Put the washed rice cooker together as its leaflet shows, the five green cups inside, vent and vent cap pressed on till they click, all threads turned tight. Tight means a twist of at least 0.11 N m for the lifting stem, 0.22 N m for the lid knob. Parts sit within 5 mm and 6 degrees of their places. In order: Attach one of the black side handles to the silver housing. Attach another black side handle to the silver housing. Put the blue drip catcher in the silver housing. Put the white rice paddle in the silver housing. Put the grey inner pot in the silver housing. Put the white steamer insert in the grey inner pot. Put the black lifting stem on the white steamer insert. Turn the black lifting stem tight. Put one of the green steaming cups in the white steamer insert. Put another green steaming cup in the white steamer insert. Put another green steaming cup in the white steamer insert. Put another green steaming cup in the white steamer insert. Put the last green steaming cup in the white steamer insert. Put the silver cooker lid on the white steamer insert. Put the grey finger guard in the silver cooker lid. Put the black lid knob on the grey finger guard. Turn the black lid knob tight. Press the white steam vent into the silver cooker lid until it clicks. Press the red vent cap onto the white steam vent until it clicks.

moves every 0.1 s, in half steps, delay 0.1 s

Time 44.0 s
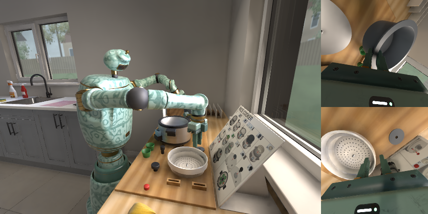C513 R540589414500600499568501573030e475521387 L544565531555583505583445507014e489511596

L466418437500582497500
L463424434498582496500e481490512
L461432433498582496500
L455444427498580496500
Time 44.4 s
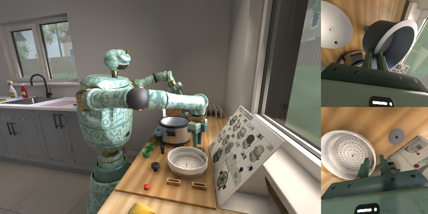C513 R540589414500600499568501573030e475521387 L536549517547584472572445457015e483509601

L451456420498580496500
L445472415498580496500
L442484412499582499500
L444496419499576499500
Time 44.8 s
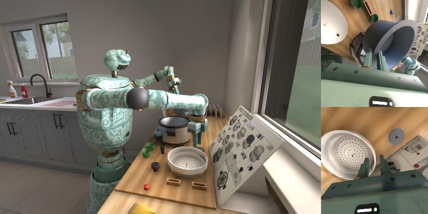C513 R540589414500600499568501573030e475521387 L523542498518584449528446421014e489508595

L448506429496566499500e538504459
L467520456496540499500
L486528482
L496520496497502500500
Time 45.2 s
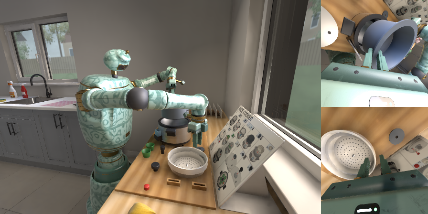C513 R540589414500600499568501573030e475521387 L516546488502584445501445416014e495509588

L497508500
L499500499
hold
hold
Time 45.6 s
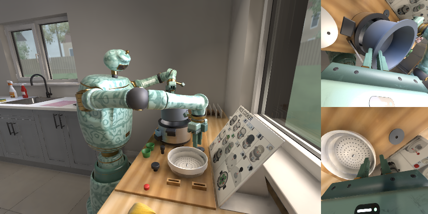C513 R540589414500600499568501573030e475521387 L516547488501583445501445417014e495510588

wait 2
L497500500500500500500
L497504500504500501500
L497510500
L497516500
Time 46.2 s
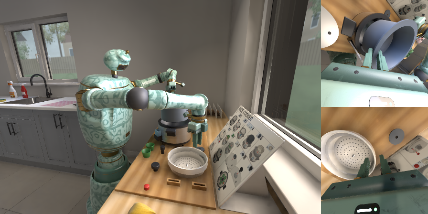C513 R540589414500600499568501573030e475521387 L516548488501585447502447415014e496510587

L499526501
L499530501
L497520500
hold
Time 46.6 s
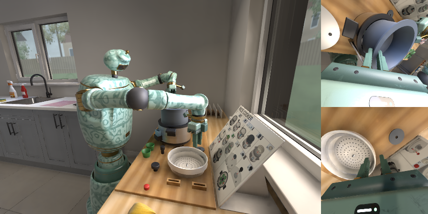C513 R540589414500600499568501573030e475521387 L516555488501585447502447415014e497513588

hold
hold
L500520500
L499546501
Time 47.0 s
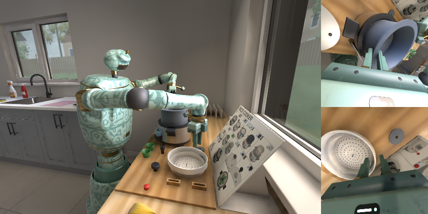C513 R540589414500600499568501573030e475521387 L516557488501585447502447415014e497514588

L499558501
L497554500499500501500e503522500
L496544499501500501500
L497530500506500500500
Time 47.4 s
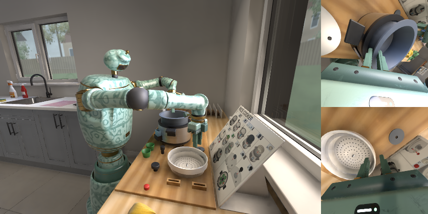C513 R540589414500600499568501573030e475521387 L516568488500585448502448415014e497518588

L499516499506500500500
L499504499506500500500
L499502499
hold
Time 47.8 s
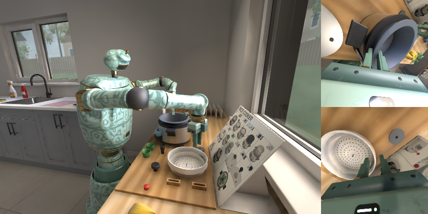C513 R540589414500600499568501573030e475521387 L516571488501588452502452412014e499518586

hold
L499504499501500501510
L499504499501500501504
L499508504
L499506504
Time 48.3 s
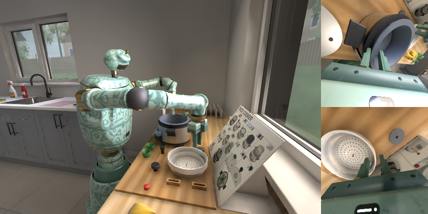C513 R540589414500600499568501573030e475521387 L516571488501588453502453412018e499518585

L498506509
L498506514
L498506520
L497506521
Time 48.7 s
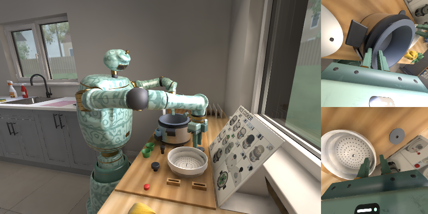C513 R540590414500600499569501573030e475521387 L516571488501588452502452412017e499518586

L498506520
L499506516
L499504510
L499500504
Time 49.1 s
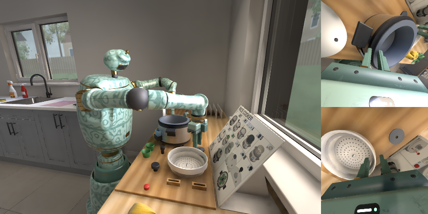C513 R540589414500600499568501573030e475521387 L516571492500588452502452412019e497519589

hold
hold
hold
R500508500
R500518500
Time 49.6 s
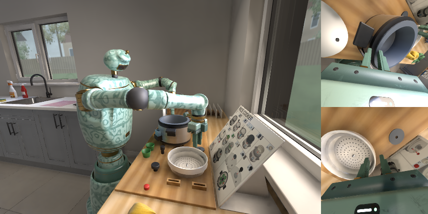C513 R540590414500600499568501573030e475521387 L516571492500588453502453412019e497519589

R500532500
R500540500501500501500
R497538500
R499524501
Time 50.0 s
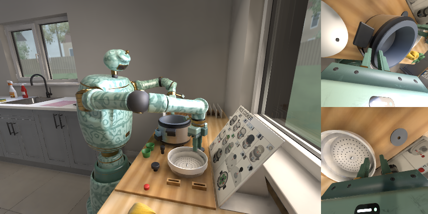C513 R540597414499600500568501573030e475526388 L516571492500588453502453412019e497519589

R500510500
R500502500
hold
R499500499500500500470
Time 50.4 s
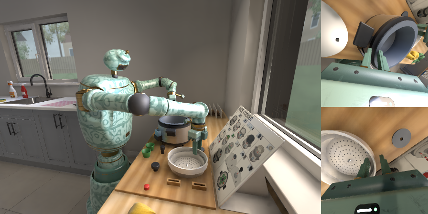C513 R540599414499600500568501573030e475526388 L516571492500588453502453412018e497519589

hold
hold
hold
hold
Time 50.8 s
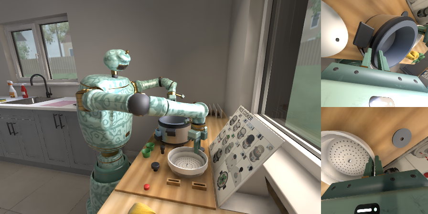C513 R540599414499600500568501573005e475527388 L516571492500588453502453412019e497519589

hold
R499478501 L498474514
R499452501 L500450533503498500500
R499416504500502500500 L509448565508486500500
R498390511500506500500 L516466593514470502500
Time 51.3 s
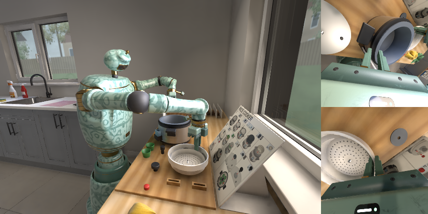C513 R540590414499600500569500573005e475521387 L517564499502589455506455411018e492516594

R497378530499518501500 L524502611519458503500e447494552
R497380548499528501500 L527534616522452506491e451506545
R496390567499536501500 L526548618523450507500e455516540
R497402578500542500500 L524550619524450509500e459516536
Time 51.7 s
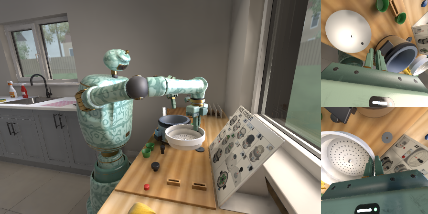C513 R540568421499600500579501561005e475510390 L522567520510594468533467412009e484516602

R495426592500542500500 L524550619523450510500
R494446605500542500500 L524550619522450515500
R494472619499542501500 L521550619521450516500
R496488626500542500500 L520550618519450515500
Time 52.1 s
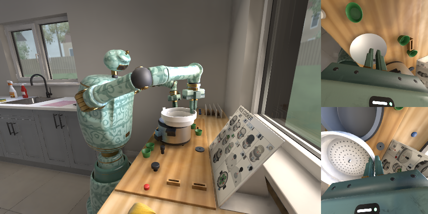C513 R540553445499600500596501528005e478501408 L528579548509599489569486429009e474522609

R495504628500540500500 L518552608516452515500
R494512614500538500500 L514552591513460515500
R495526571501524499500 L507550558509474511500
R497536524 L503544524
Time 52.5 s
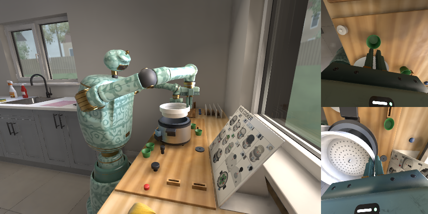C513 R539554468500600499600500503005e481503423 L531589566501600499586499450009e472524611

R499528499 L500524503
R500512494
R499504499
hold
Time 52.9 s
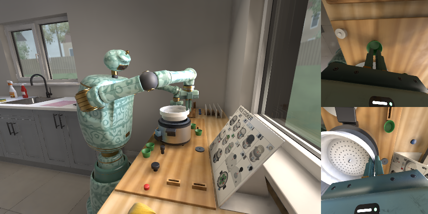C513 R539560468501600500600499502005e482506424 L531594568500600500587500451009e473525611

hold
R499498499
R497498500500500503500
hold
